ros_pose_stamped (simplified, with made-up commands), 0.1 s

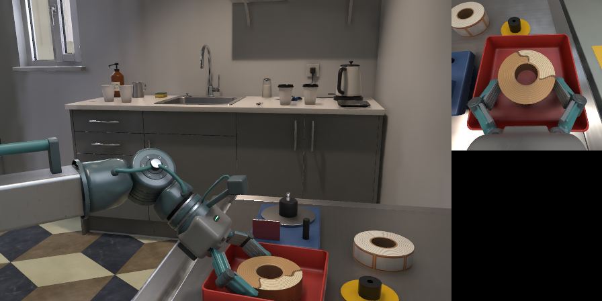R 677 450 19, 76 -3 -65, -4 -100 0, 96. Camera 759 -88 346, -23 94 -23, 97 24 -1
pose: {position: {x: 0.6767, y: 0.4499, z: 0.0191}, orientation: {x: 0.907, y: -0.019, z: 0.421, w: 0.006}}
gripper: {position: 0.0960}

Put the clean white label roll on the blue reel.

pose: {position: {x: 0.6726, y: 0.4499, z: 0.0266}, orientation: {x: 0.907, y: -0.019, z: 0.421, w: 0.006}}
